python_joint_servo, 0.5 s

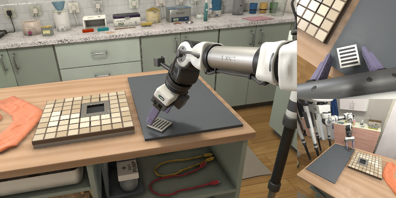R joints -65 97 99 140 107 53 -32, 622 -103 53, 32 -37 -87, -75 -66 0, 70. Torso joints 637. Base. Camera 750 516 426, -14 -88 -45, -98 18 -5
arm.servo_j([-1.139, 1.698, 1.720, 2.443, 1.869, 0.925, -0.563])
arm.gripper.move(0.070)
torso.move(0.637)
base.move(0.000, 0.000, 0.000)

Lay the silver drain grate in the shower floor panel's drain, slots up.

arm.servo_j([-1.126, 1.664, 1.778, 2.436, 1.942, 0.916, -0.580])
